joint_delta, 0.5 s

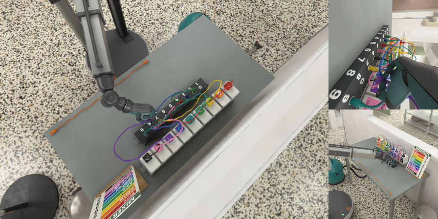R joints 24 77 228 64 -58 -152, 841 -189 105, 78 -10 -62, 14 99 2, 0, tips 18 36 104, 20 59 104, 7 32 69, -8 29 64, -17 31 56. Torso joints 662. Base. Camera 1008 -258 948, -20 18 -96, 61 79 2

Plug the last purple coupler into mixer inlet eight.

R496491532506506473501t501507496i501492496m500500501r500500498l501500501 B500500500
